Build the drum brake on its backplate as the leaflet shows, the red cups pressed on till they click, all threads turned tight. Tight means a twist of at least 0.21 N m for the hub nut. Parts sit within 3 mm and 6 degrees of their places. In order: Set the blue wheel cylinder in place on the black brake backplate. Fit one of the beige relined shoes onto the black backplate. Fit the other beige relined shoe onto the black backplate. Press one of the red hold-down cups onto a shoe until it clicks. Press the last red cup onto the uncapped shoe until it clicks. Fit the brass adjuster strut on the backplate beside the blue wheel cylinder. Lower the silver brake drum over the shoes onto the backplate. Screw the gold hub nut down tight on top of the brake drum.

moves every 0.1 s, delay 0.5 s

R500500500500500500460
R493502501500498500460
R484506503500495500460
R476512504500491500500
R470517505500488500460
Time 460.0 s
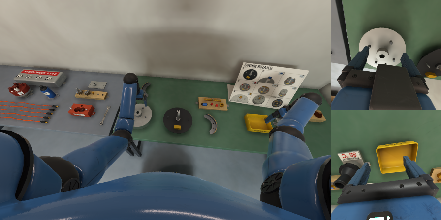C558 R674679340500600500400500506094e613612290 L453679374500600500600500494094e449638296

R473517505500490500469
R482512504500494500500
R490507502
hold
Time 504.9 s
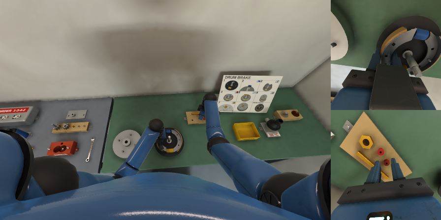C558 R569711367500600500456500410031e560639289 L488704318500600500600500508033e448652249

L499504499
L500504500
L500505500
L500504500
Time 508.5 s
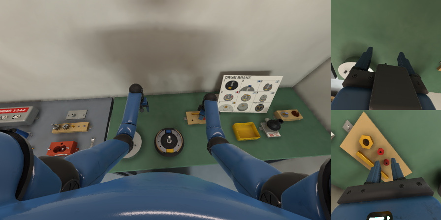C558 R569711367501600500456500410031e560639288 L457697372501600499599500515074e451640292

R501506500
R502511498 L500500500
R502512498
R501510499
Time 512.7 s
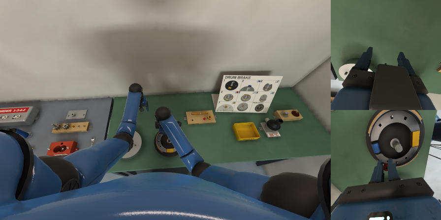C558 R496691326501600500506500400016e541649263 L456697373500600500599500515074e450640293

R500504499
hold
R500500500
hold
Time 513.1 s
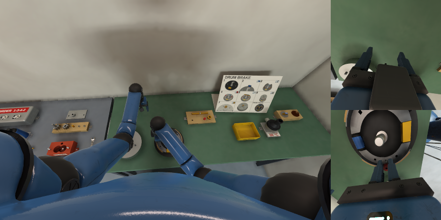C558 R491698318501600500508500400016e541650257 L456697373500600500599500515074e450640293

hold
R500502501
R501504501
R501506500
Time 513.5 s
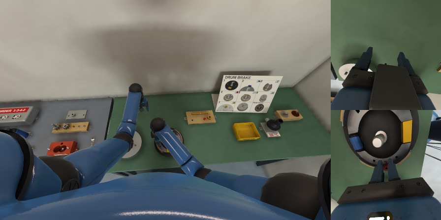C558 R491700317500600500508500400016e542650257 L456697373500600500599500515074e450640293

R500507500
R500508500
R500508500
R500509499
R500510499
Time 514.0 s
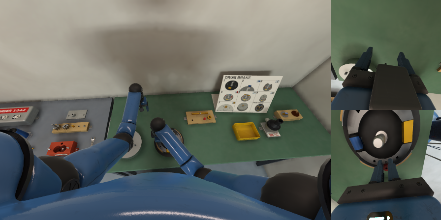C558 R491701318500600500508500400016e542650257 L456697373500600500599500515074e450640293

R500510500
R500513500
R500513500
hold
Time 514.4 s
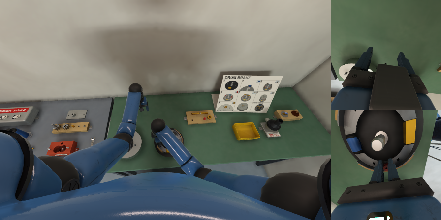C558 R491704318500600500508500400016e542650257 L456697373500600500599500515074e450640293

hold
R500505500500499499510
R500500500500499499509
hold
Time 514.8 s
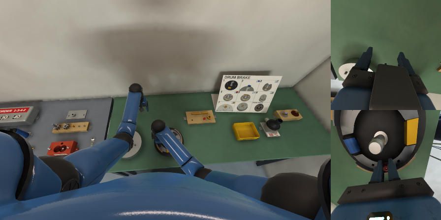C558 R490707319500600501507501400017e542650258 L456697373500600500599500515074e450640294

R500499500500500500500
hold
hold
hold
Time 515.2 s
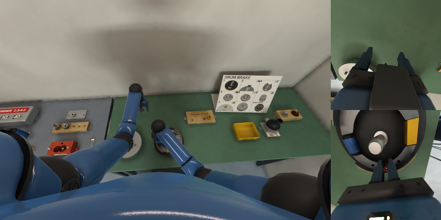C558 R491707318500600500508500400016e542650258 L456697373500600500599500515074e450640294

hold
R500486500
R501474503500500500506
R507476518
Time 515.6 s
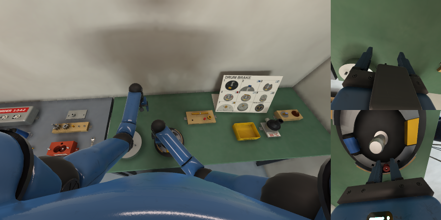C558 R491706318500600500508500400025e542650257 L456697373500600500599500515074e450640293

R515484534
R522491542
R526496542
R531498539
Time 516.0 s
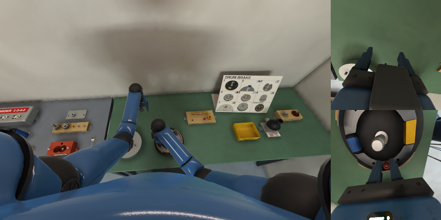C558 R491702318500600500508500400025e542650257 L456697373500600500599500515074e450640293

R536498535
R539499530
R542500525
R545502521
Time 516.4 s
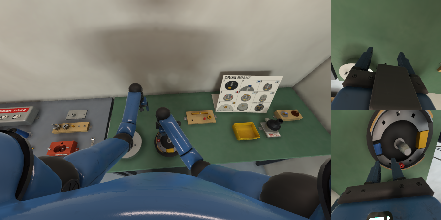C558 R498696333500600500508500400031e540648265 L456697373500600500599500515074e450640293

R546505518
R546507515501501500500
R547507513
R548508511
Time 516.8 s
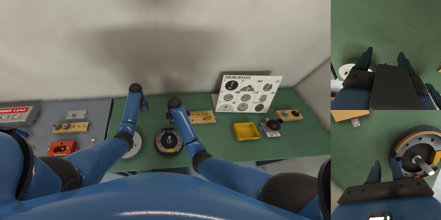C558 R515696348500600499508499400031e542646273 L456697373500600500599500515074e450640293

R548508510
R548509510
R547509511
R544509511
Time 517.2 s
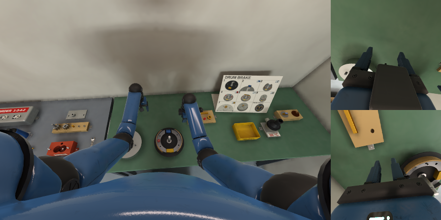C558 R535698356500600500507500400031e548645277 L456697373500600500599500515074e450640293

R540510510
R531510509
R521510507
R511510504
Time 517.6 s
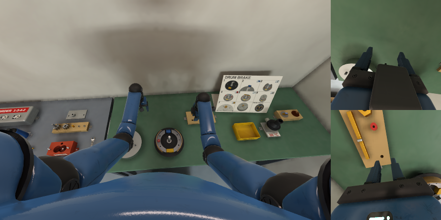C558 R557702361500600500507500400031e555644280 L456697373500600500599500515074e450640293

R504509501
R500505500
R500502500
hold
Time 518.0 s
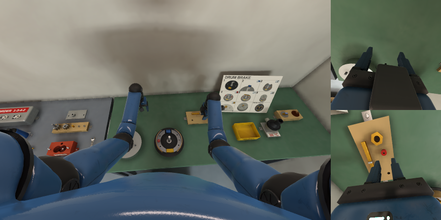C558 R573707365500600500507500400031e561641286 L456697373500600500599500515074e450640293

hold
R500506499
R501512499
R501512499
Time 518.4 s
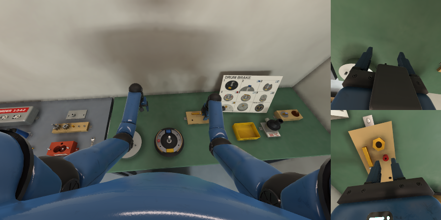C558 R575710366500600500507500400031e562639287 L456697373500600500599500515074e450640293

R500510499
R500506500
hold
hold
R500499499500500500469
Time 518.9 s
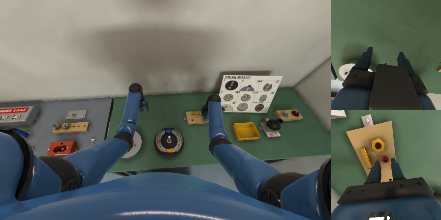C558 R575713366500600500507500400031e562639288 L456697373500600500599500515074e450640293

R500500499
hold
hold
hold
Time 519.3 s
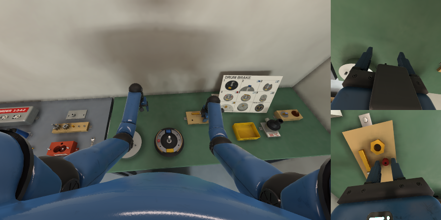C558 R575716366500600500507500400031e562639289 L456697373500600500599500515074e450640293

hold
hold
hold
R499490499
R495481496
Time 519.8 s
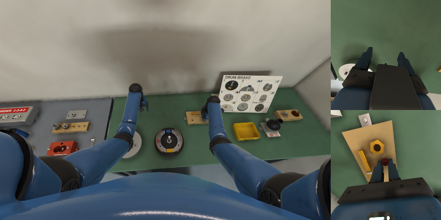C558 R575716365500600500507500400017e562639288 L456697373500600500599500515074e450640293

R483478485
R471479475
R464481469
R462483468
R463486468
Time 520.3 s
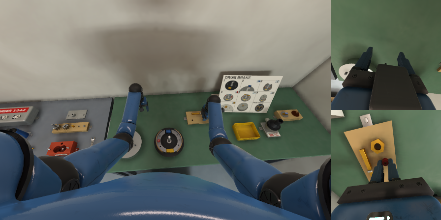C558 R575713365500600501507501400017e562639288 L456697373500600500599500515074e450640293

R463488468
R463489467
R462489467
R461491467
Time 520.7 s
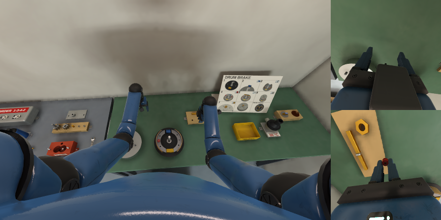C558 R562704354500600501507501400017e557645276 L456697373500600500599500515074e450640293

R462492467
R464495469
R467498472
R474502478
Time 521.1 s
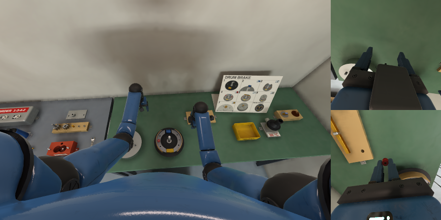C558 R545698340500600501507501400017e553650262 L456697373500600499599500515074e450640293

R482506484
R490508492
R496508497
R499506499
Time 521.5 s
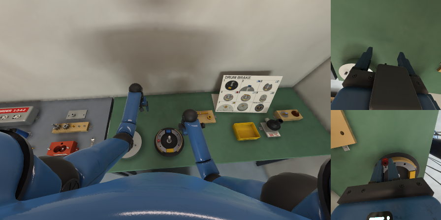C558 R529695326500600501507501400017e552652252 L456697373500600500599500515074e450640294

R499503499
hold
R500500500500499500500
hold
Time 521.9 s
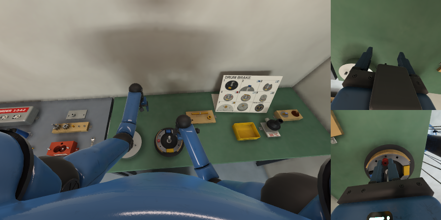C558 R522698320500600500507500400017e552652247 L456697373500600500599500515074e450640293

hold
R501502500
R501505500
R501507500
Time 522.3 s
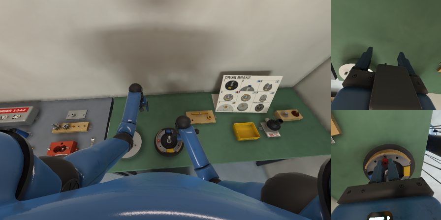C558 R522699320500600500507500400017e553652247 L456697373500600500599500515074e450640293

R500507500
R500507500
R500508500
R500509500
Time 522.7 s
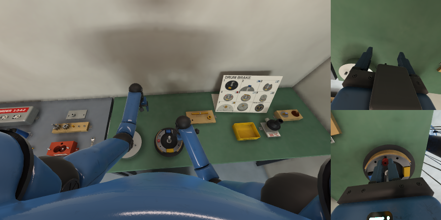C558 R522700320500600500508500400017e553652247 L456697373500600500599500515074e450640293

R500510499
R500511500
R501514500
R501513499
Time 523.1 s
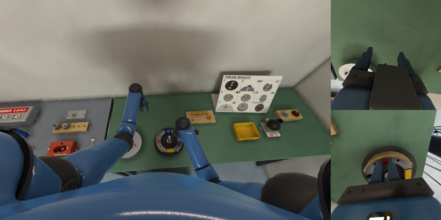C558 R522703320500600500508500400017e553652247 L456697373500600500599500515074e450640293

hold
hold
hold
R501504500500500500510
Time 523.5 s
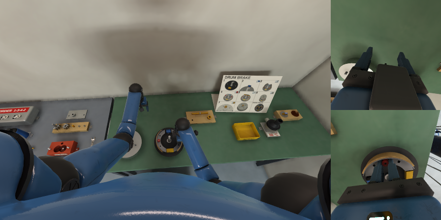C558 R522706321500600501508501400018e553652248 L456697373500600500599500515074e450640294

R501501500499500500508
R501500500
hold
hold
R500500499
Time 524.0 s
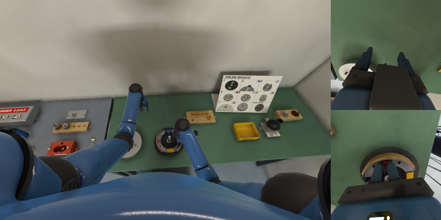C558 R522707321500600501508501400017e553652247 L456697373500600500599500515074e451640294

hold
hold
hold
R500491500
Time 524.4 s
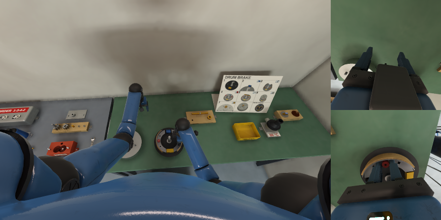C558 R522706320500600500508500400025e553652246 L456697373500600500599500515074e450640293

R500483500500500500483
R501485501
R502493500
R501497500
hold
